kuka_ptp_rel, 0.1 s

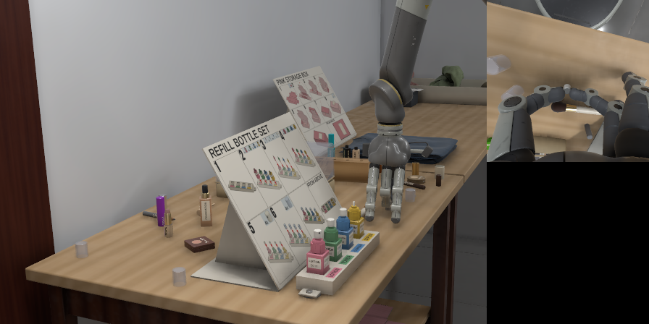R joints -20 32 -21 134 33 22 -139, 433 8 24, 0 1 -100, -15 99 1, 6, tips 0 -17 158, 30 104 172, 0 13 160, -30 104 172. Torso joints 748. Base. Camera -19 1629 543, 45 -86 -24, -89 -46 -3

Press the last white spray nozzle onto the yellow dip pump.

PTP_REL {A1 -3.53, A2 -2.55, A3 -2.85, A4 -0.15, A5 -4.30, A6 3.20, A7 2.49}
GRIP(0.1)
SET_index({index_x 0.0, index_y -2.5, index_z 0.6})
SET_ring({ring_x 0.0, ring_y -2.4, ring_z 1.2})
